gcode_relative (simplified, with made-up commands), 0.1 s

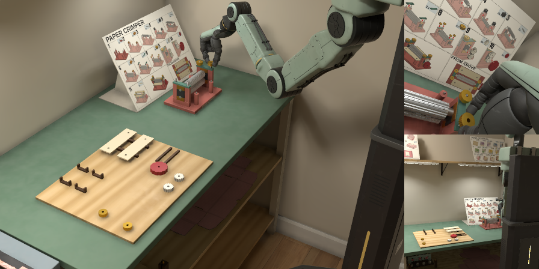R 729 -268 135, -2 -1 -100, 98 -19 -2, 9, tips 19 36 149, 21 75 150, 8 53 76, -13 51 68. Base. Camera -440 1326 1099, 50 -67 -55, -79 -62 3

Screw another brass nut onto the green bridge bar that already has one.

G91 G1 X0.0 Y0.0 Z-2.0 A0.0 B0.0 C0.0 S0.0
M100 (thumb) 1.3 0.1 -0.4
M100 (ring) 0.0 1.3 -1.1
